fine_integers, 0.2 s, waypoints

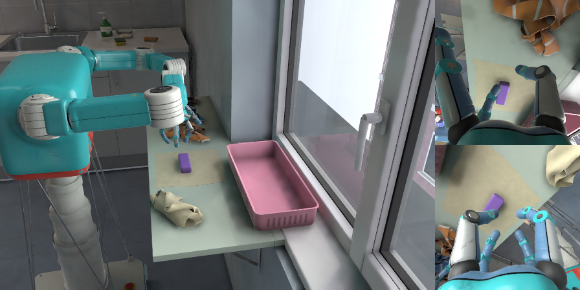R 408 -70 142, 0 -1 -100, -99 17 0, 44, tips 0 -29 123, 29 0 123, 0 29 123, -29 0 124. L 435 132 120, -1 0 -100, 58 81 -1, 40, tips 0 27 123, 96 0 109, 0 -27 123, -96 0 108. Base. Camera 287 -1295 768, 19 86 -47, 98 -22 -1
40821,-7026,14245,20239,-23987,101,4383,0,-2856,12302,2868,0,12333,0,2866,12323,-2866,0,12357,43499,13168,11980,-9611,-29854,100,4036,0,2697,12314,9593,0,10866,0,-2679,12318,-9642,0,10842,0,0,0

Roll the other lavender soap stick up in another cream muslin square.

40926,-6959,14206,20227,-23971,105,4379,0,-2838,12297,2837,0,12325,0,2832,12315,-2875,0,12352,43597,13240,11914,-9608,-29863,115,4038,0,2739,12315,9597,0,10862,0,-2669,12322,-9582,0,10881,122,190,-343
